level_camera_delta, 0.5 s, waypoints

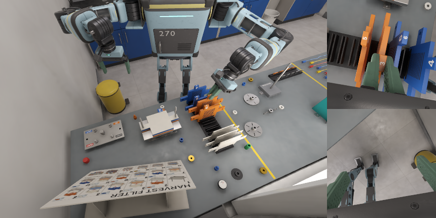R -249 487 580, 0 100 0, -100 0 5, 110. L 210 567 471, -44 88 -17, -34 1 94, 9. Base. Camera 726, -3 82 57, 100 4 0

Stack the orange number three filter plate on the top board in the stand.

R500500500 L471380501485500495491 B500500500
